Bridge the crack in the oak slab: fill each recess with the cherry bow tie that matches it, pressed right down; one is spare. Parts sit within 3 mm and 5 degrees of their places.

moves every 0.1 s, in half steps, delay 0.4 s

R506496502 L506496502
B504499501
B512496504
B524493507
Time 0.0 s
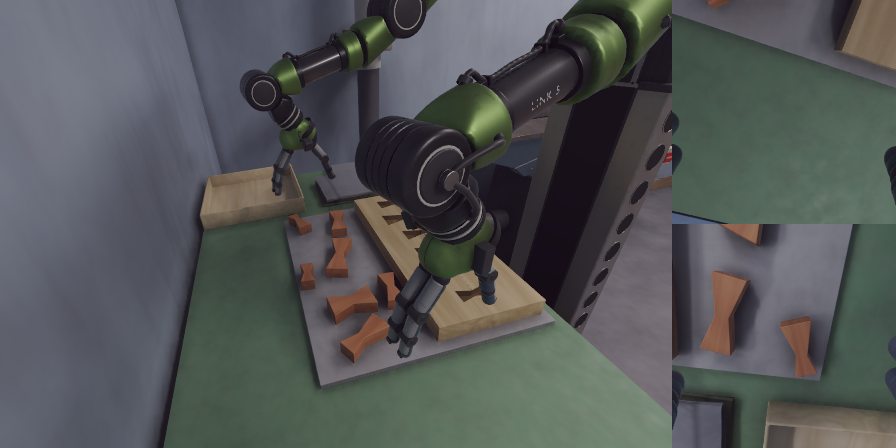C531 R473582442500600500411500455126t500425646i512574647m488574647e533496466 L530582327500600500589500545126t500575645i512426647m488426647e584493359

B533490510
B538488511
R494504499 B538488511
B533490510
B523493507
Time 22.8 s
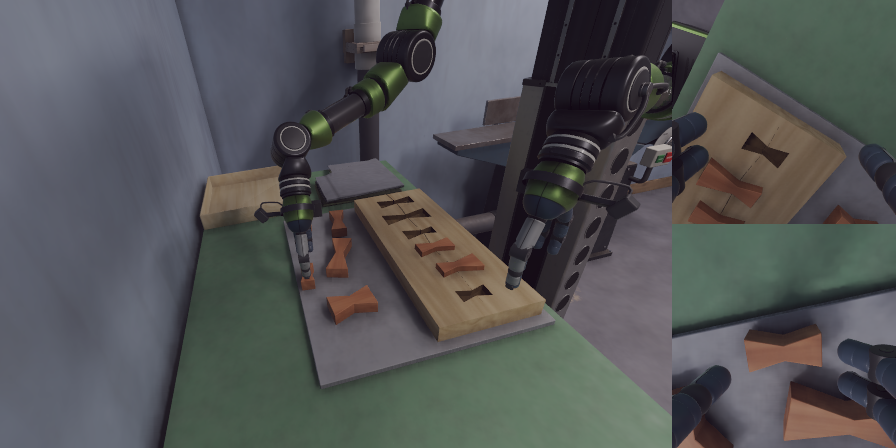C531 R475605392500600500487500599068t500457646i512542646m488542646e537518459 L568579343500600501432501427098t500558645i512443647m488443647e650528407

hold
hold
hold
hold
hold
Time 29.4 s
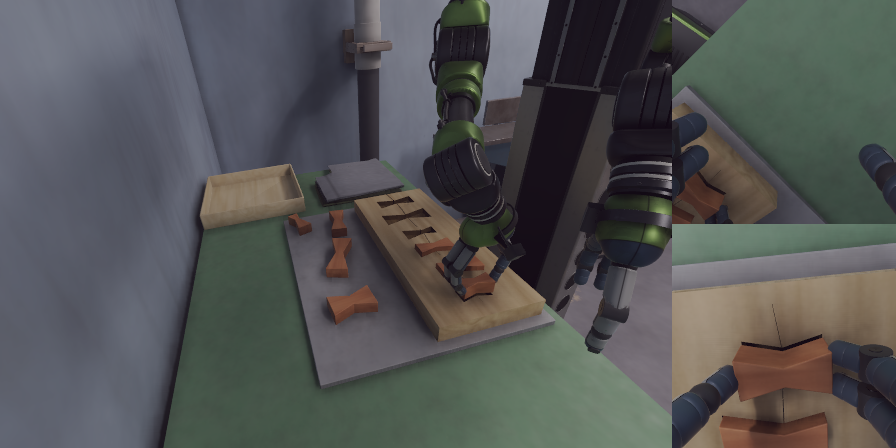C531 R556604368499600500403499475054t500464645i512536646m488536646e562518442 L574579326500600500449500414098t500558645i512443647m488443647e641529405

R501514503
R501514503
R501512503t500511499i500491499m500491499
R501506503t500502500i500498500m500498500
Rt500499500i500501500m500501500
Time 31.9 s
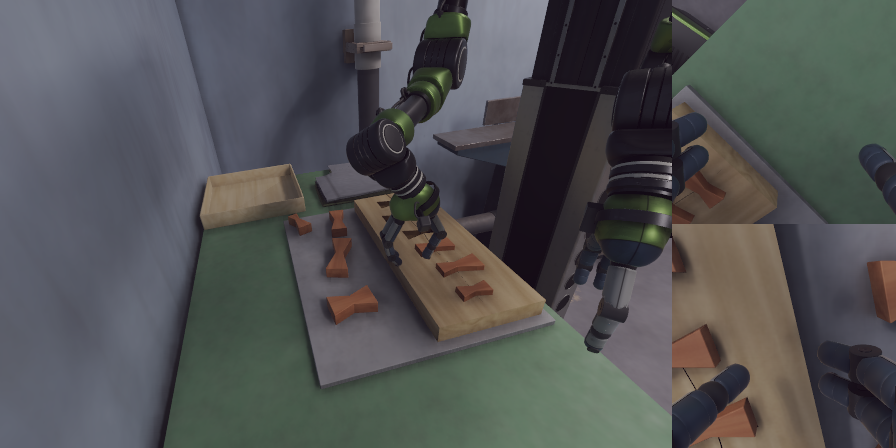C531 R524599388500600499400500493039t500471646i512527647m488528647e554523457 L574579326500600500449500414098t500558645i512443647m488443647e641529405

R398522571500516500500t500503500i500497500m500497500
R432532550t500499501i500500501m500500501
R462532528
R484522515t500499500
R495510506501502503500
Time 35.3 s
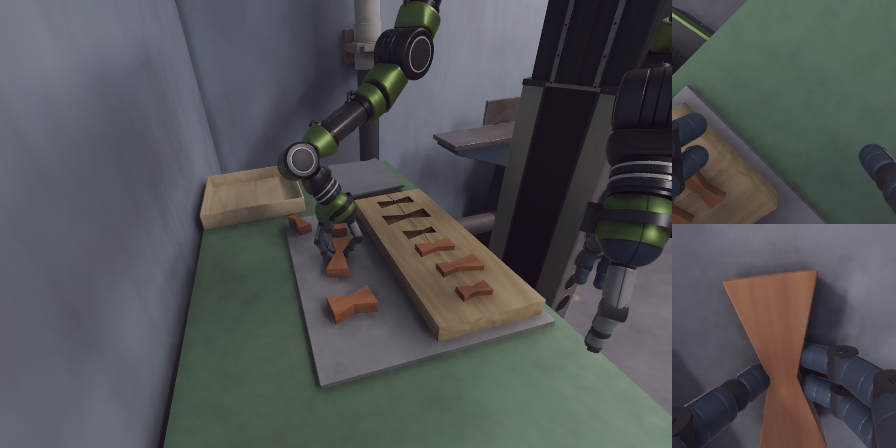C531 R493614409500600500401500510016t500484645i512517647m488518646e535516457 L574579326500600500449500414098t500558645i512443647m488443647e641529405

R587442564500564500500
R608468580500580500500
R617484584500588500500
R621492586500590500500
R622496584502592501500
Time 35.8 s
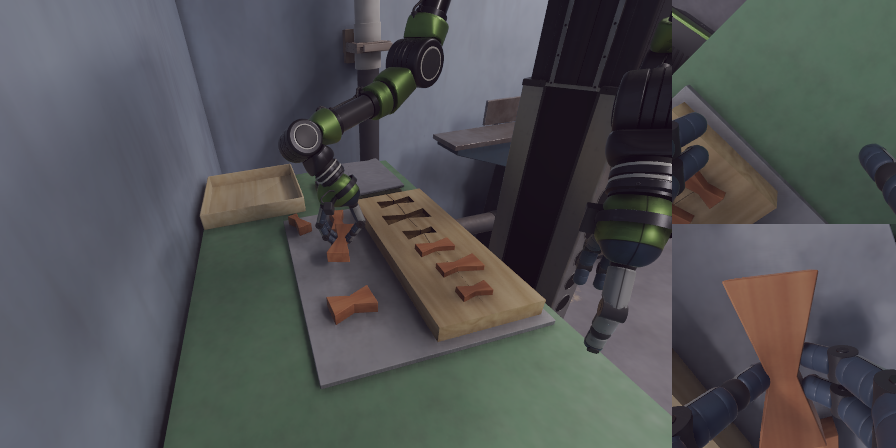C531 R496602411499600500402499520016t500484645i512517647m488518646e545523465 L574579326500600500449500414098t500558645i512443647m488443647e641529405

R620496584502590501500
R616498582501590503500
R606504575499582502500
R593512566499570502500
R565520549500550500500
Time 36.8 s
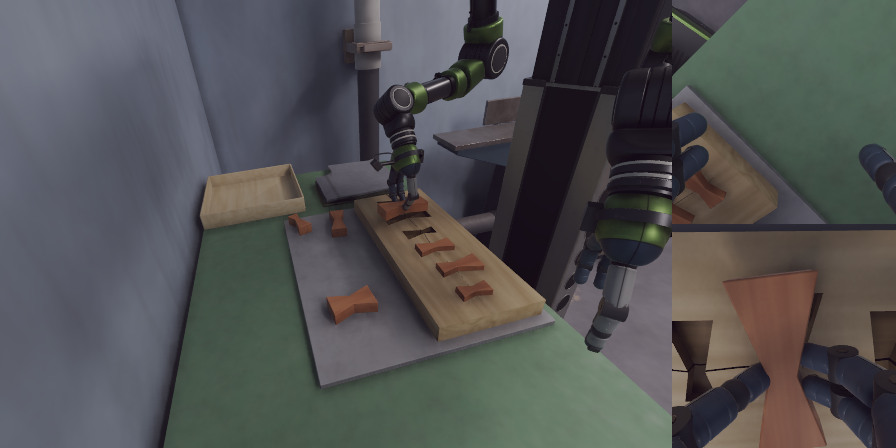C531 R537601441499600502473498596016t500484645i512517647m488518646e600526507 L574579327500600500449500414098t500558645i512443647m488443647e641529405

hold
hold
R500500500
R498502499503500499500
R498506499
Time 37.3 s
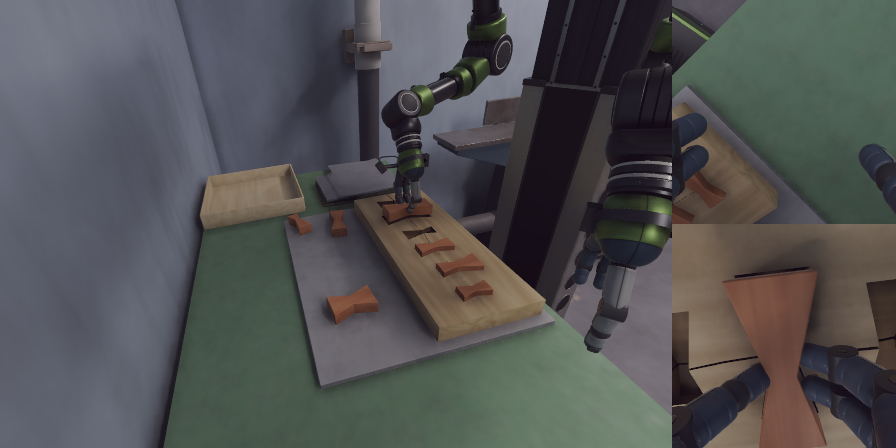C531 R538603442499600502477498597016t500484645i512517646m488518646e601525508 L574579327500600500449500414098t500558645i512443647m488443647e641529405

R498510499
R500514500
R501514503
R502514501
R502514501
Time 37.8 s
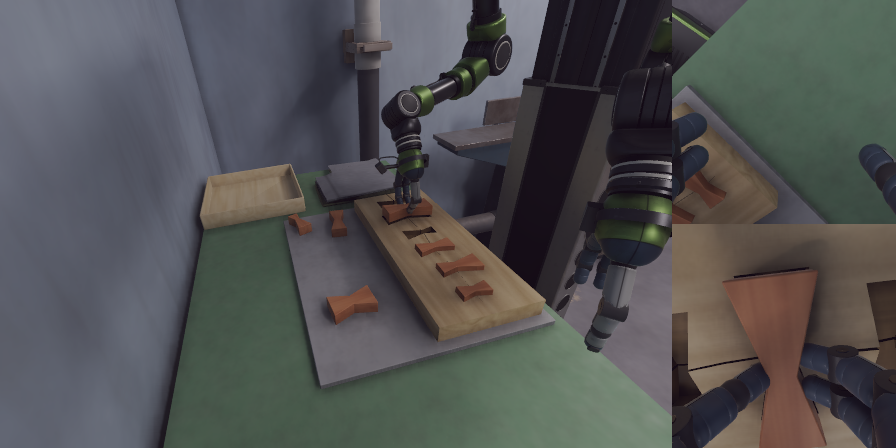C531 R538604442500600503477497597016t500484645i512517646m488518646e601525507 L574579327500600500449500414098t500558645i512443647m488443647e641529405

R502516501
R502516501t500514495
R502514501t500509497i500491497m500491497
R502508501t500501500i500498500m500498500
R501506503t500498500i500501500m500501500
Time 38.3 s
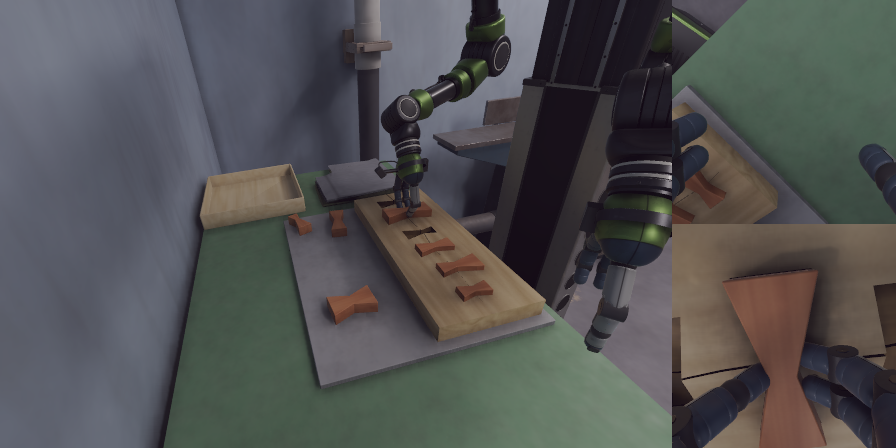C531 R538607442500600504477496597016t500484645i512517646m488518646e600526507 L574579327500600500449500414098t500558645i512443647m488443647e641529405

R502500501t500497500i500502500m500502500
Rt500496500i500503499m500503499
Rt500493501i500505500m500505500
Rt500492501i500506500
Rt500491501i500504500m500502500
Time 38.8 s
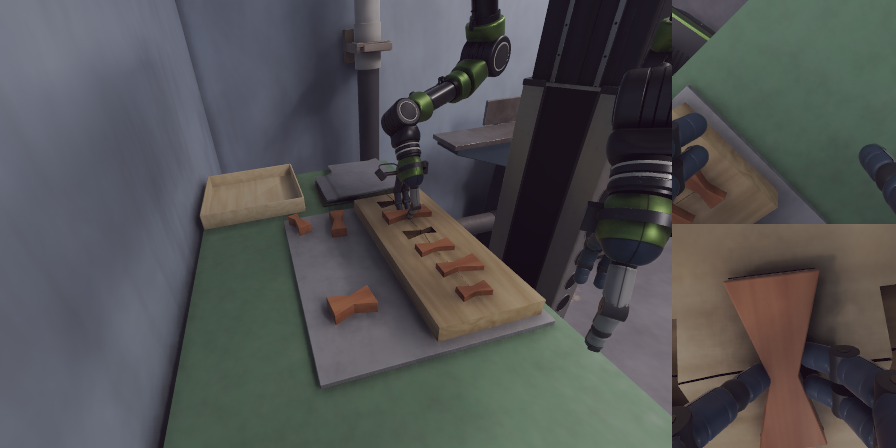C531 R538608442499600503477497597018t500483644i512518647m488519647e600526507 L574579327500600500449500414098t500558645i512443647m488443647e641529405

Rt500492501i500502500
R499492502t500494501
R496478503t500495501
R479462503500496500500t500488501i500508500m500509500
R441452507500492500500t500485500i500517500m500517500
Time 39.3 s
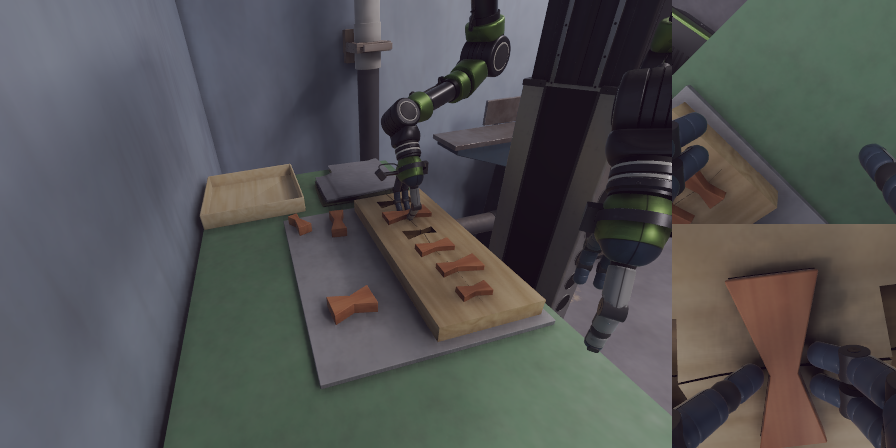C531 R538608442500600503477497597031t500476645i512524646m488524646e600526507 L574579327500600500449500414098t500558645i512443647m488443647e641529405

R402458511498486499500t500479500i500524500m500524500
R363470514498480499500i500520500m500520500
R341486517498476499500
R329494519498476499500
R326496521498476499500
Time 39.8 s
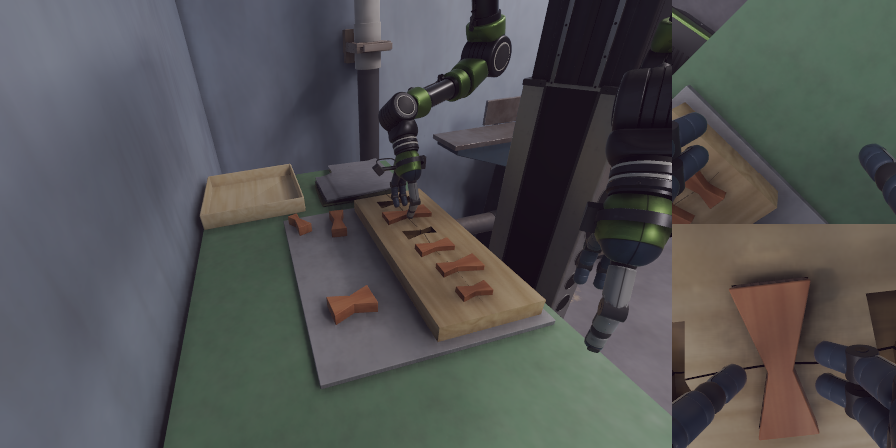C531 R534602442500600503475497597056t500461646i512534647m488534647e598527503 L574579327500600500449500414098t500558645i512443647m488443647e641529405

R326496521498476499500
R326496521500474500500
R327496519499474502500
R336500519499476502500
R355510517497480501500
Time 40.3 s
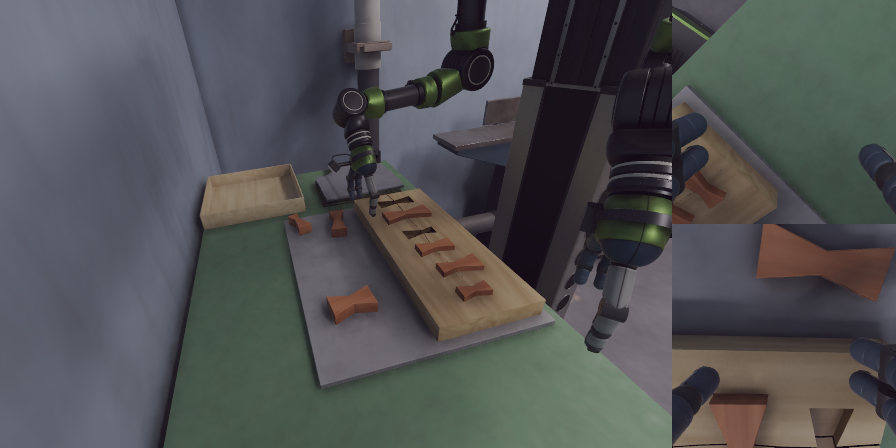C531 R503600445500600501461499592084t500449646i512550647m488550647e574531488 L574579326500600500449500414098t500558645i512443647m488443647e641529405

R387522515498484499500
R425530509
R460528505500494500500
R485520504
hold
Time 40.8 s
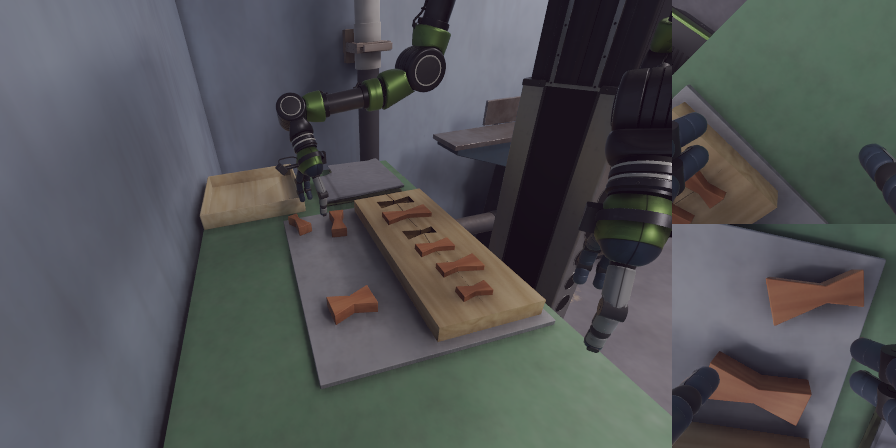C531 R472601448500600500447500585084t500449646i512550647m488550647e542524481 L574579327500600500449500414098t500558645i512443647m488443647e641529405

R502502501
hold
hold
hold
hold
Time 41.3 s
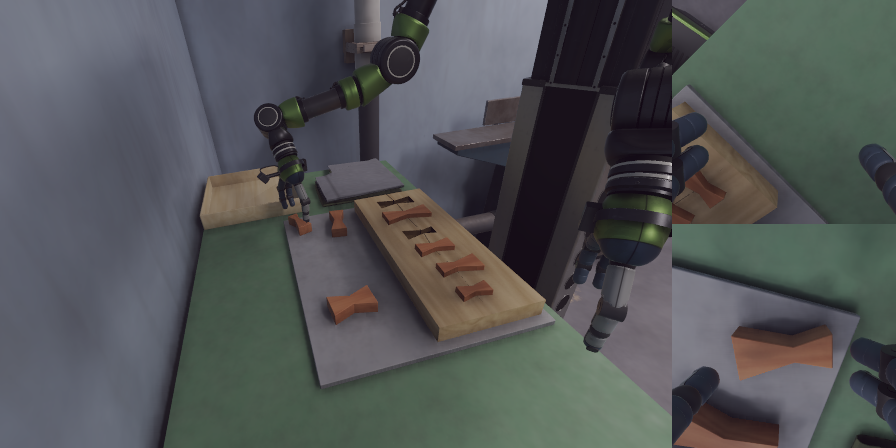C531 R464606449501600500444501583084t500449646i512550647m488550647e534521480 L574579327500600500449500414098t500558645i512443647m488443647e641529405

R503510499
R503522499
R503534499499500502500
R503540499t500504500i500496500m500496500
R503536499i500495500m500495500
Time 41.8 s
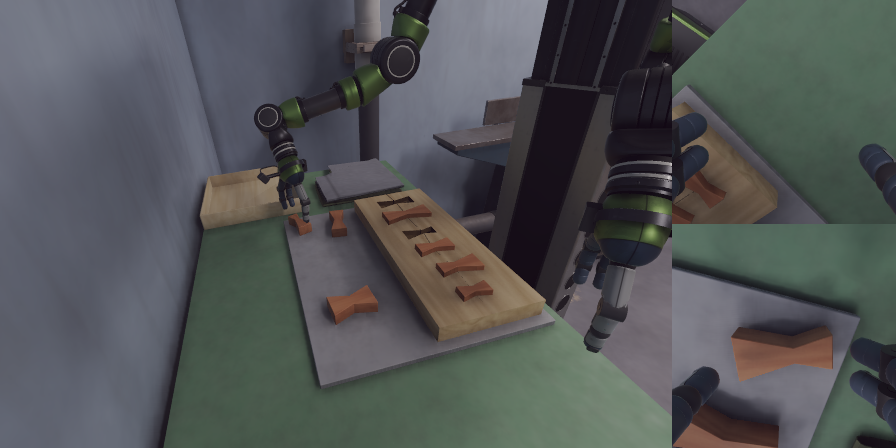C531 R464606449501600500444500583084t500449646i512550647m488550647e534521480 L574579327500600500449500414098t500558645i512443647m488443647e641529405

R502526501t500505500i500495500m500495500
R502514501t500505500i500495500m500495500
Rt500505500i500495500m500495500
Rt500500499i500495500m500495500
Rt500504500i500497500m500497500
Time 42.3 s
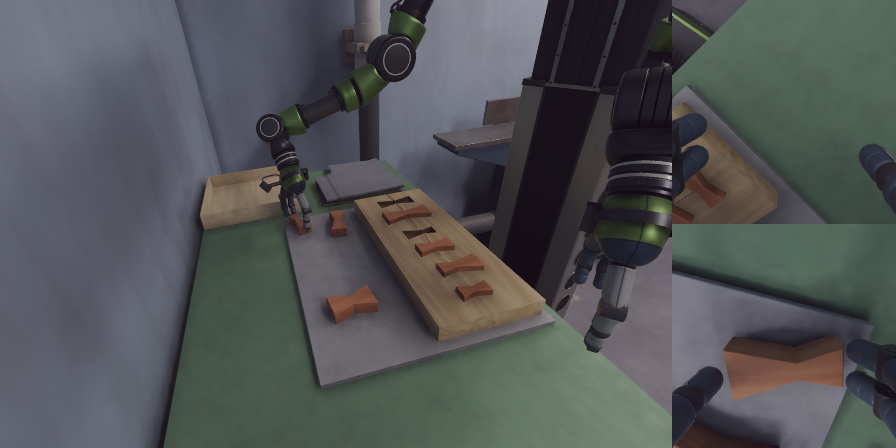C531 R464613448500600500444500583077t500452646i512546647m488546647e531519479 L574579327500600500449500414098t500558645i512443647m488443647e641529405

Rt500512499i500492500m500492500
Rt500519498i500488499m500488499
R502498501t500520498i500487499m500486499
R502482501t500520498i500484499m500484499
R504462500500498500500
R511428496500486500500
R523406493500468500500i500484498
R537416487501440503500
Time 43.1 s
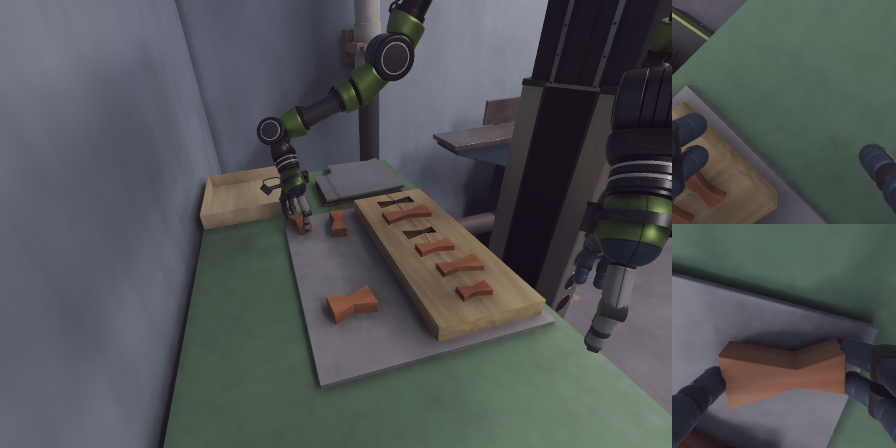C531 R464614448500600500444500583071t500456645i512544647m488544646e530519479 L574579327500600500449500414098t500558645i512443647m488443647e641529405

R549440481500418504500
R543468470501404512500
R529480458500398522500
R515486450499396530500
R511488445499396535500
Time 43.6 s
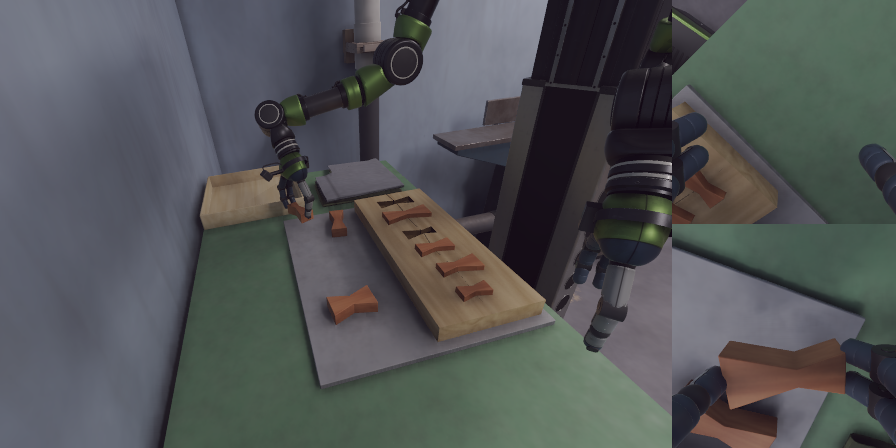C531 R467602448499600499433500574070t500456645i512544647m488544647e536522479 L574579327500600500449500414098t500558645i512443647m488443647e641529405

R513488444502396534500
R520490448504394533500
R531492453509394528500
R540494457511392523500
R553496463515392516500
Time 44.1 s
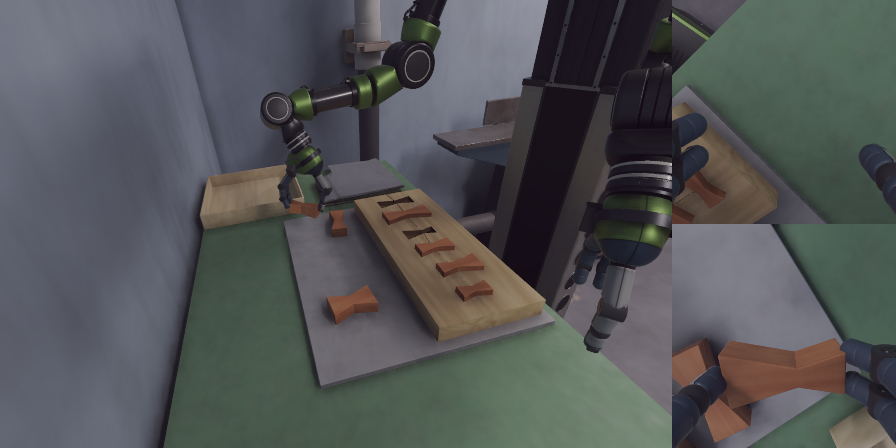C531 R471597439484598494402484511070t500456645i512544647m488544647e543525475 L574579327500600500449500414098t500558645i512443647m488443647e641529405

R563498470519392511500
R575500478522392506500
R586500483523394502500
R597502491526396497500
R606504500528398491500
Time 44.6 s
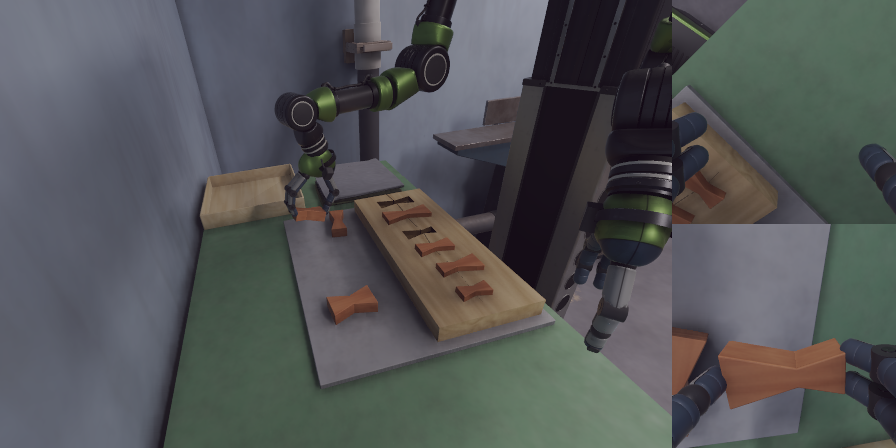C531 R478596430475596484422471444070t500456645i512544647m488544647e552527474 L574579327500600500449500414098t500558645i512443647m488443647e641529405

R616508508530400488500
R621508516532402484500
R620508517529402485500
R615508515527400486500
R604506505518396491500
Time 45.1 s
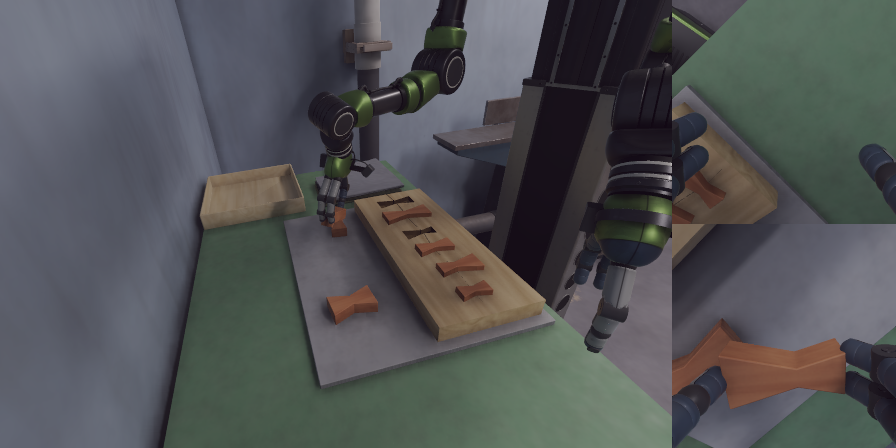C531 R495597427486598486478483404070t500456645i512544647m488544647e563530477 L574579327500600500449500414098t500558645i512443647m488443647e641529405

R591504495512394494500
R579500487505392498500
R573500482503390499500
R569500480500390500500
R569500480500390500500
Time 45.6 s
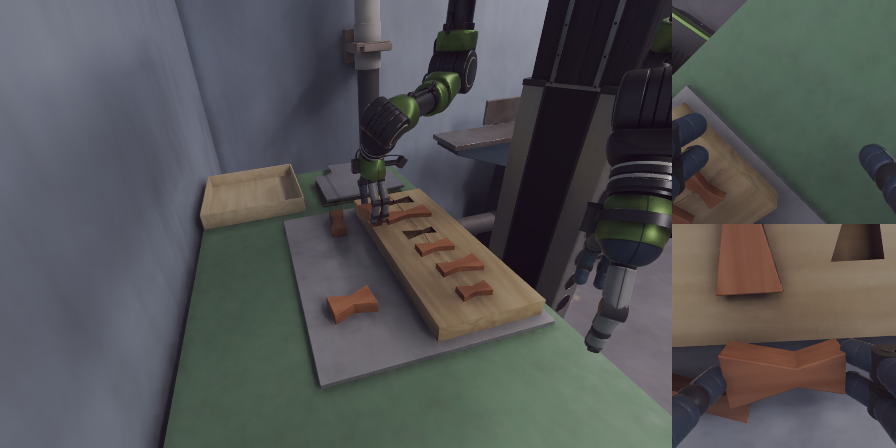C531 R517598429500600499542500409070t500456645i512544647m488544647e574531486 L574579326500600500449500414098t500558645i512443647m488443647e641529405

R569498480500390500500
R569498480500392500500
R562504481498400499500
R555512482498414499500
R539522488498438499500
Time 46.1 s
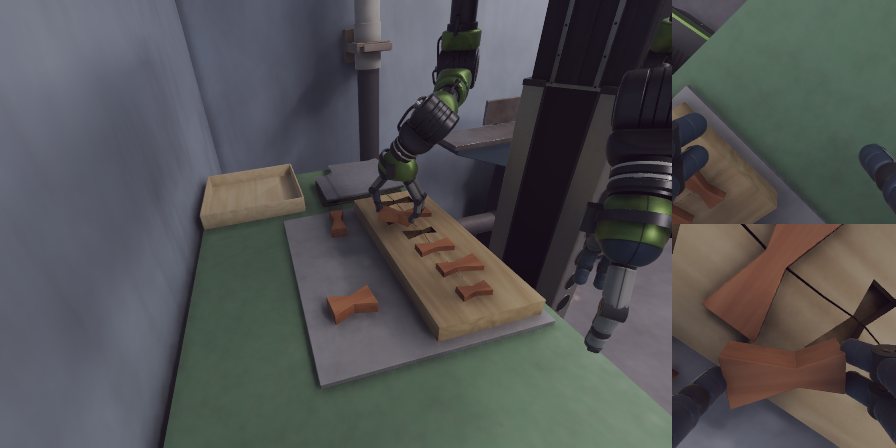C531 R530599426500600502589501454070t500456645i512544647m488544647e578531496 L574579326500600500449500414098t500558645i512443647m488443647e641529405

R528530493498460499500
R514524498498478499500
hold
hold
R502502501
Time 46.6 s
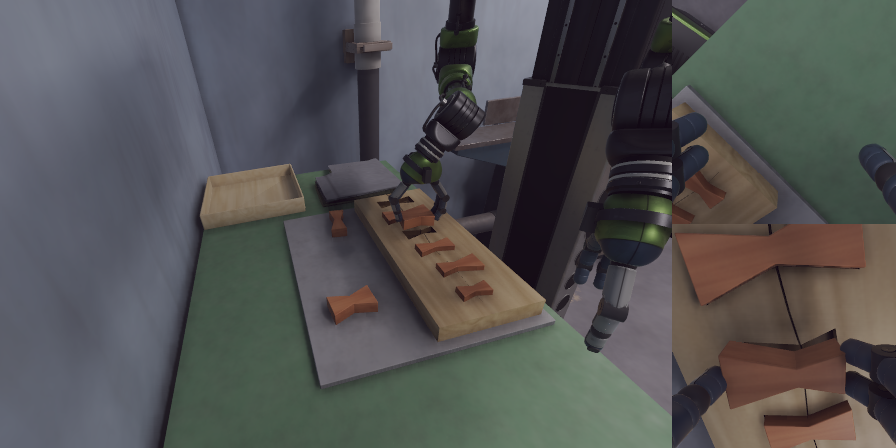C531 R542600422499600502598501518070t500456645i512544647m488544647e580529507 L574579327500600500449500414098t500558645i512443647m488443647e641529405

hold
hold
hold
R500502500
R498504499
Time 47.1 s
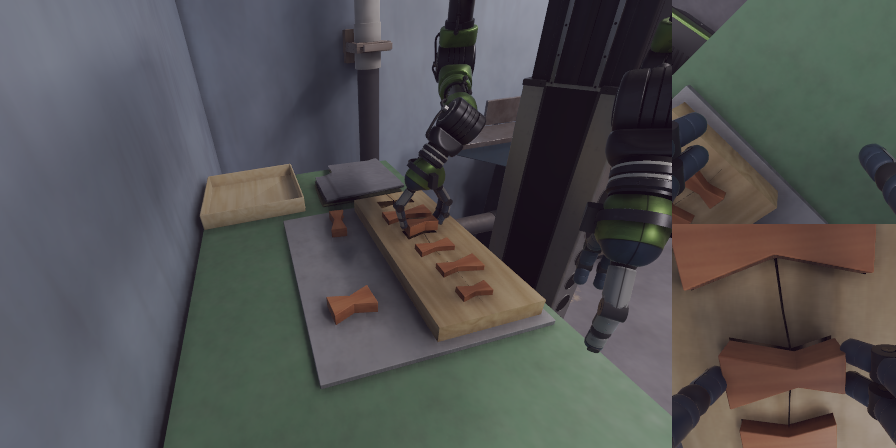C531 R543603422499600501597500525070t500456645i512544647m488544647e580529508 L574579327500600500449500414098t500558645i512443647m488443647e641529405

R498508499
R499512502
R499514502
R501514503497500501500
R502514501
R502516501
R502516501
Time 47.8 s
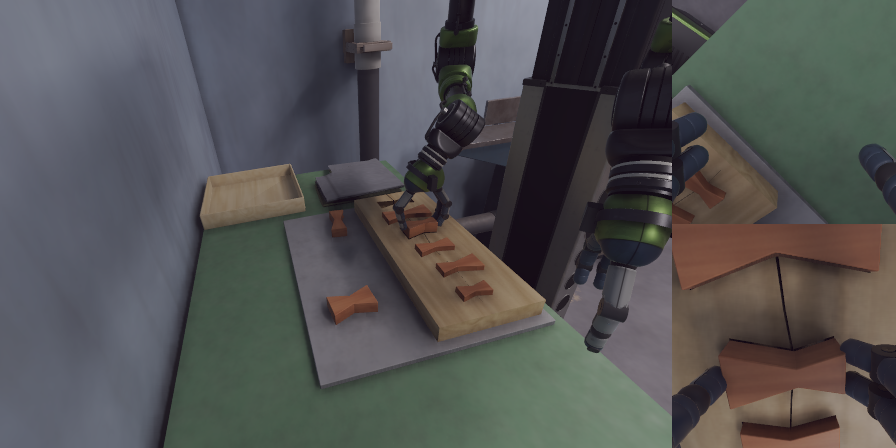C531 R542605422499600501597500525070t500456645i512544647m488544647e580529507 L574579327500600500449500414098t500558645i512443647m488443647e641529405

R500514500t500516499i500487499m500486499
Rt500507500i500494500m500494500
Rt500499500i500501500m500501500
R502500501t500498500i500502500m500502500
Rt500498500i500503500m500504500
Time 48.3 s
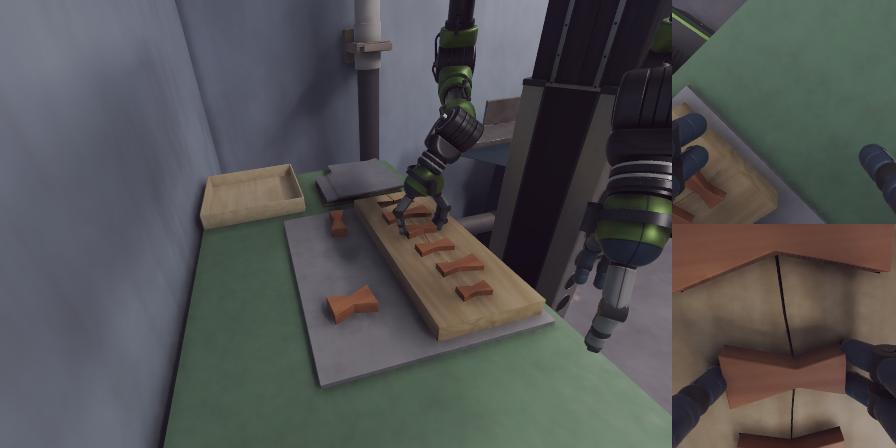C531 R542607422499600500597501525070t500456645i512544647m488544647e580529507 L574579327500600500449500414098t500558645i512443647m488443647e641529405

R502498501t500497500i500505500m500505500
Rt500494500i500508500m500508500
Ri500508500m500508500
Ri500504500m500506500
R501494503t500499500i500500501m500501500
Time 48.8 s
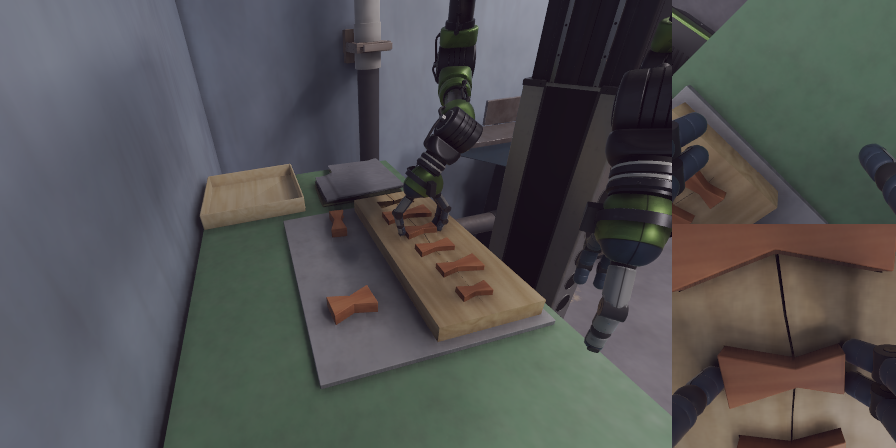C531 R542608422500600500597500525075t500453645i512545646m488545646e580529507 L574579327500600500449500414098t500558645i512443647m488443647e641529405

R499480502i500498500m500498500
R487464509500502500500
R456454523500506500500
R422456543500508500500t500507500i500495500m500494500
R390468558500510500500t500512500i500488500m500488500
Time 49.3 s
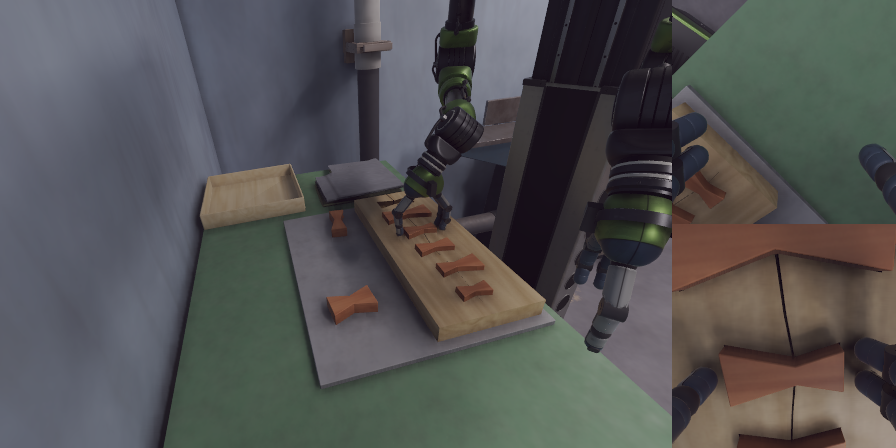C531 R542607422499600500597501525088t500448645i512553647m488553647e580529507 L574579327500600500449500414098t500558645i512443647m488443647e641529405

R370480569500512500500t500512500i500488500m500488500
R360490575500514500500t500512500i500488500m500488500
R355496577502514501500t500512500i500488500m500488500
R354498579501514503500t500512500i500488500m500488500
R360502575501512503500t500512500i500488500m500488500
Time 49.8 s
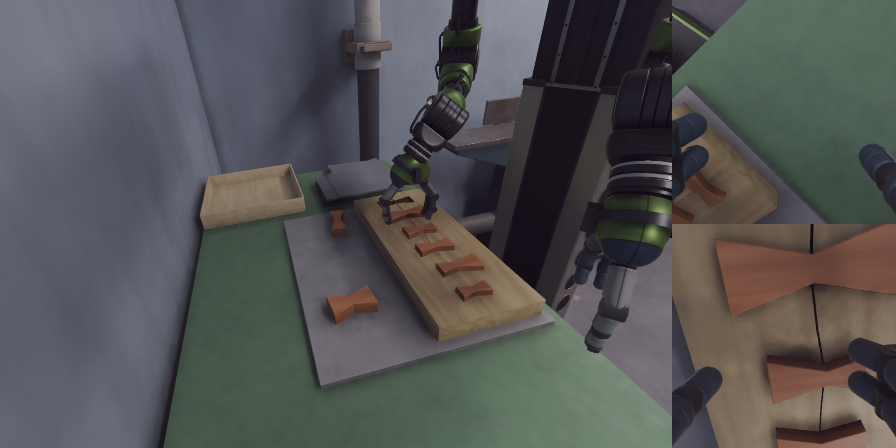C531 R531600428500600500598500521071t500456645i512544647m488544647e585528507 L574579327500600500449500414098t500558645i512443647m488443647e641529405

R374512569501512503500t500502500i500498500m500498500
R398524556501510503500t500507498i500494499m500494499
R433532539t500502500i500497500m500496500
R463532522t500507499i500494499m500495499
R484522510t500499501i500499500m500499500
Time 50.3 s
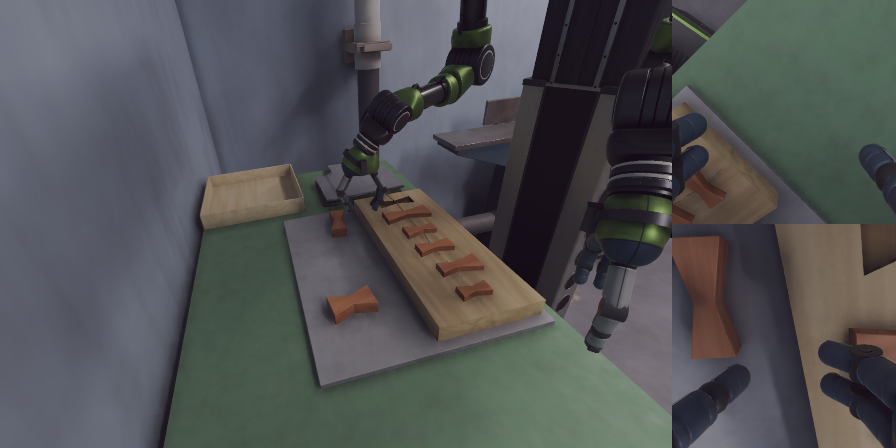C531 R503600441501600500599499512037t500473645i512527647m488528647e586530496 L574579326500600500449500414098t500558645i512443647m488443647e641529405

Rt500503500i500497500m500497500
Rt500498501i500500501m500500501
hold
Ri500501500
hold
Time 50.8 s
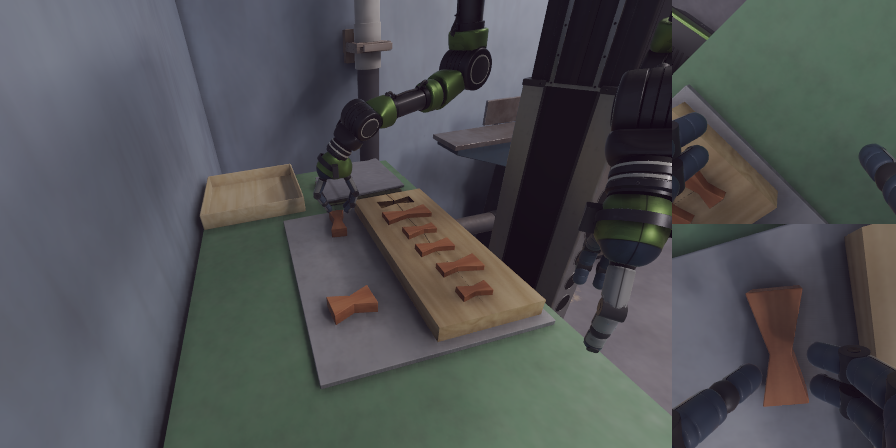C531 R492605447500600500600500509029t500477645i512523646m488523646e582531492 L574579327500600500449500414098t500558645i512443647m488443647e641529405

R502504501
R501514498
R501528498
R501536498
R501540498t500505500i500495500m500494500
R501534498498500499500
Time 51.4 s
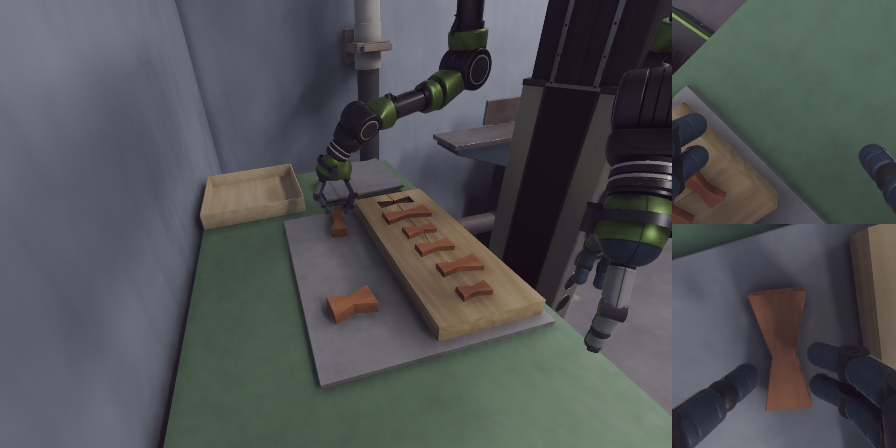C531 R492606447500600500600500509031t500476646i512523647m488523647e582531492 L574579327500600500449500414098t500558645i512443647m488443647e641529405

R500524500t500506500i500495500m500494500
Rt500506500i500495500m500494500
Rt500506500i500495500m500494500
R504502502t500502499i500499499m500498499
Rt500508497i500494498m500493497
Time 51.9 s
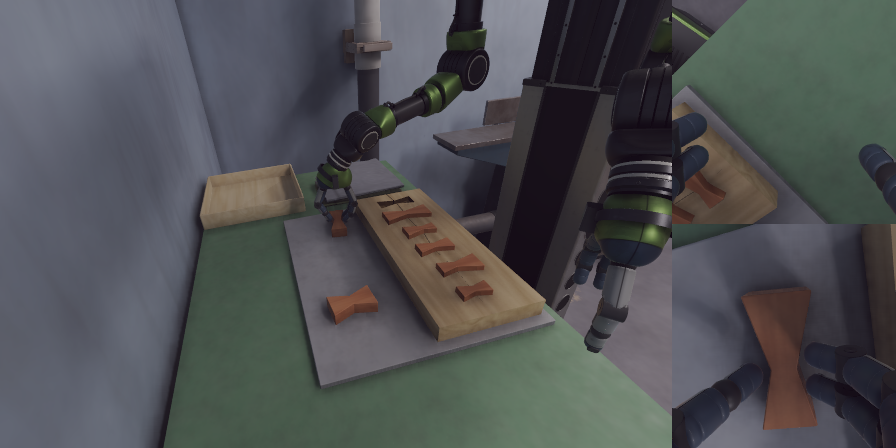C531 R492612447500600500600500509024t500479646i512520647m488520647e580531491 L574579327500600500449500414098t500558645i512443647m488443647e641529405

Rt500514493i500489496m500488495
Rt500518492i500487495m500486494
R502494501t500517493m500487495
R502478501m500486495
R505452503500504500500
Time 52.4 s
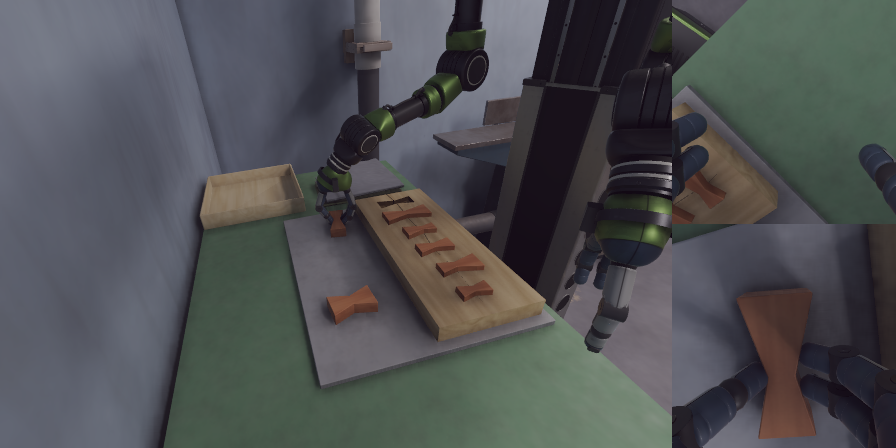C531 R492613447500600500600500509017t500482646i512517646m488516647e580531491 L574579327500600500449500414098t500558645i512443647m488443647e641529405

R517420506500514500500
R536406513500532500500
R563422521500556500500
R585450531501578498500
R598474536502594501500
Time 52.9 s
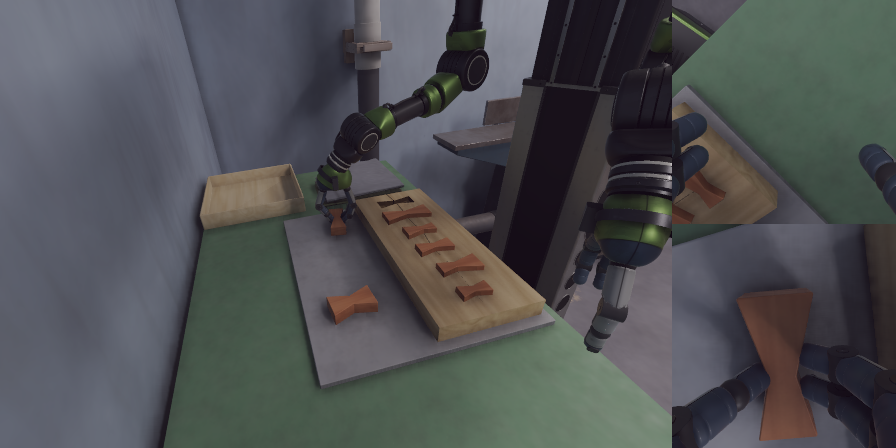C531 R492610447500600500600500508016t500484645i512517646m488516647e581531492 L574579327500600500449500414098t500558645i512443647m488443647e641529405

R602488537502600501500
R605494539502602501500
R605498539502602501500
R605500539502602501500
R602502537503600499500
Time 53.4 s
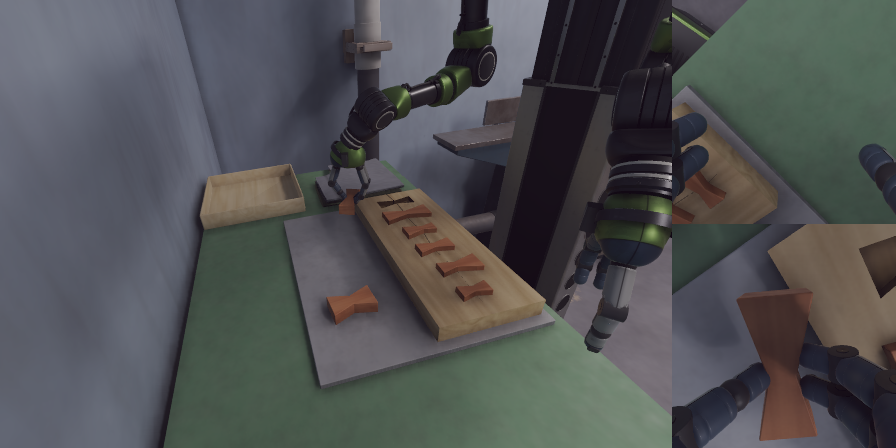C531 R505598451501600500594499467016t500484645i512517646m488516647e589529500 L574579327500600500449500414098t500558645i512443647m488443647e641529405

R594508536501590498500
R578516531501574498500
R556526522501552498500
R533528514501532498500
R517522506
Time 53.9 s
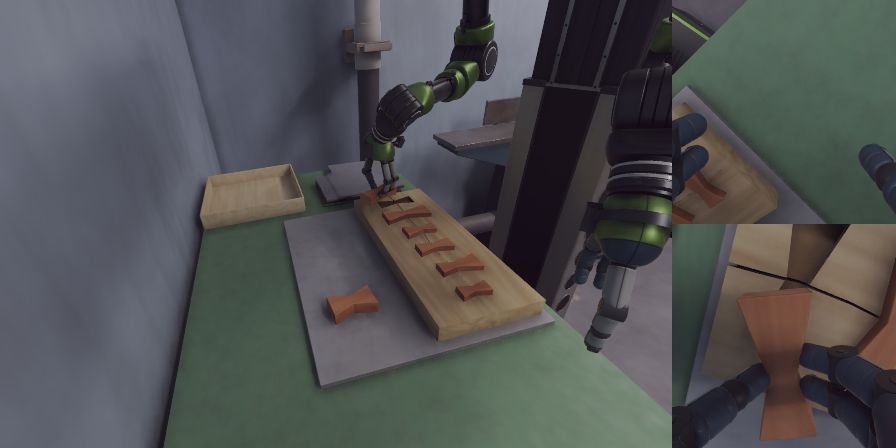C531 R525598459499600500553500415016t500484645i512517646m488516647e592527507 L574579327500600500449500414098t500558645i512443647m488443647e641529405

hold
R502504501501502498500
hold
hold
R502500501
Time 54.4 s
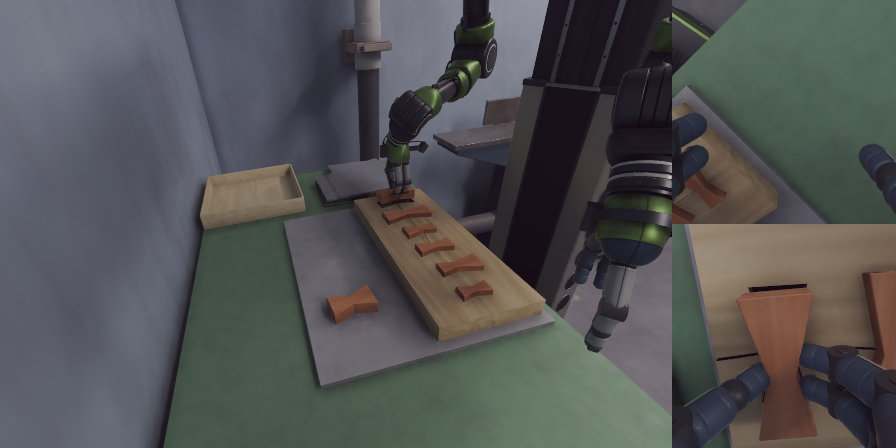C531 R533602462499600500527500404016t500484645i512517646m488516647e593527509 L574579327500600500449500414098t500558645i512443647m488443647e641529405

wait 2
R502502501497500501500
R499506502494500499500
R499510502
R499512502
R502514501
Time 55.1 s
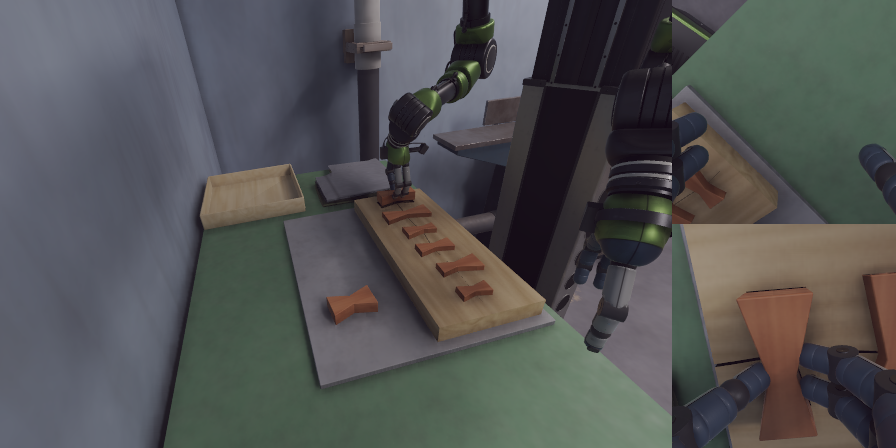C531 R534603462500600500526500403016t500484645i512517646m488516647e593527509 L574579327500600500449500414098t500558645i512443647m488443647e641529405

R502516501
R502516501
R502516501
R502516501
R502514501t500515494
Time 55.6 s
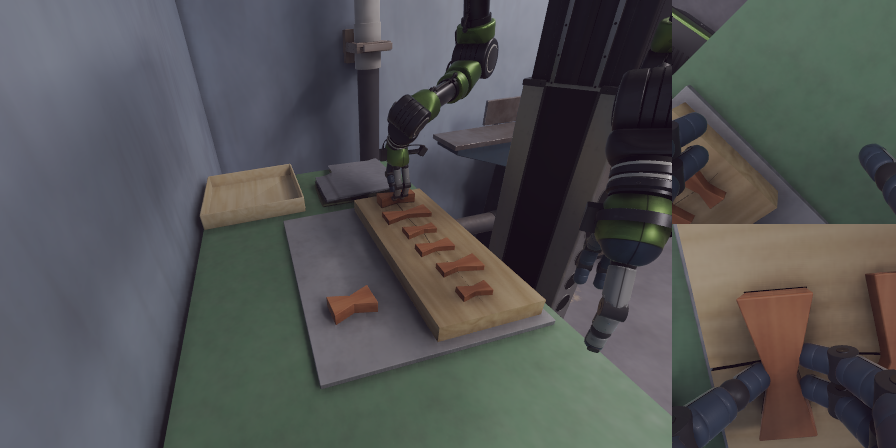C531 R534604462501600498526498404016t500484645i512517646m488516647e593527509 L574579327500600500449500414098t500558645i512443647m488443647e641529405

R500510500t500507498i500494498m500493498
Rt500499500i500501500m500501500
R500504500t500498500i500502500m500502500
Rt500497500i500503500m500503500
Rt500496500i500503500m500504500
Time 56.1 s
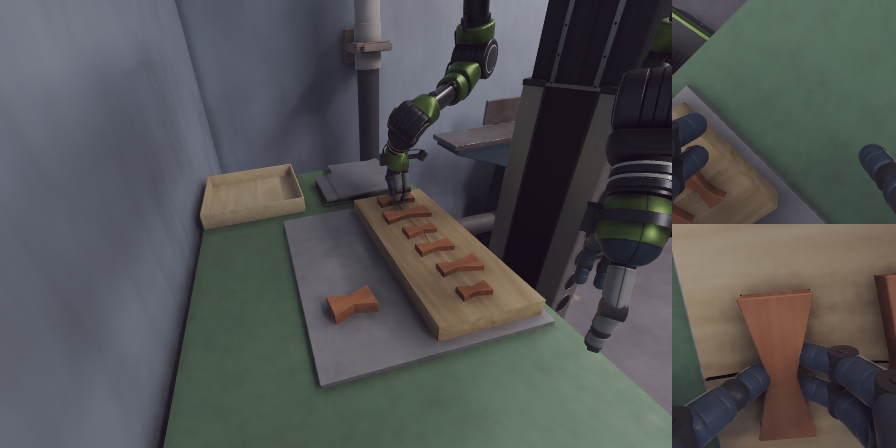C531 R534608462501600498526498403016t500484645i512517646m488516647e593527508 L574579327500600500449500414098t500558645i512443647m488443647e641529405

Rt500493501i500505500m500506500
Rt500492501m500507500
Rt500491501m500507500
Rt500492502m500503500
R502492505t500492502m500500501
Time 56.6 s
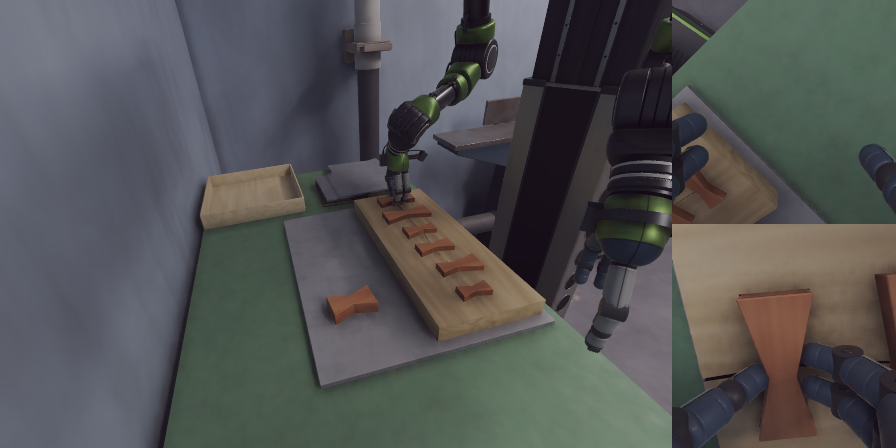C531 R533608462501600498526498403021t500481644i512520646m488519646e593527508 L574579327500600500449500414098t500558645i512443647m488443647e641529405

R502474505m500498500
R495444515
R485410531t500501500
R469394561t500504499
R451392594
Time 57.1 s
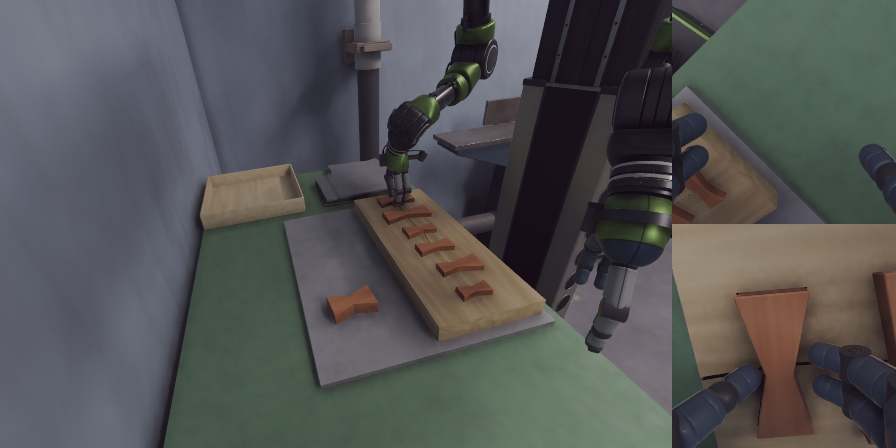C531 R533607462501600498526498404034t500473646i512524646m488525647e593527508 L574579326500600500449500414098t500558645i512443647m488443647e641529405

R440408613
R438426617
R447446601
R460462579
R473476552
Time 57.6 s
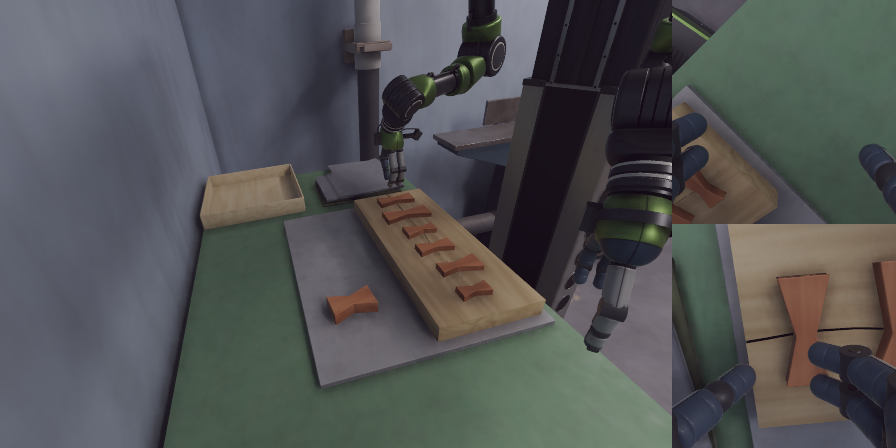C531 R529593469501600497526497404033t500474645i512524646m488524646e599526508 L574579327500600500449500414098t500558645i512443647m488443647e641529405

R485486531
hold
R499498506
hold
hold
